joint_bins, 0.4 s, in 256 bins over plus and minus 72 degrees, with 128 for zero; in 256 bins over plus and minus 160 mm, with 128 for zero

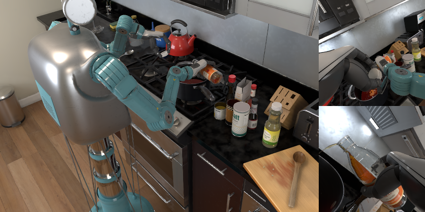R joints 27 13 -39 93 -42 -55 65, 605 -148 1155, 69 -14 -71, 70 -11 70, 38, tips 16 19 124, 21 74 125, 4 71 126. L joints 48 3 -47 129 16 -103 59, 395 -56 1315, 17 -40 -90, -94 20 -27, 25, tips 15 -24 124, 21 -64 125, 5 -63 125. Torso joints 535. Camera -377 -1111 1993, 45 66 -60, 79 -60 -7

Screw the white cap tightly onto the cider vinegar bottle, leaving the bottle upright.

126 127 131 129 129 131 134 63 128 128 128 128 128 128 128 128 128 128 128 128 128 128 128 128 26 128 128 128 128 128 128 128 128 128 128
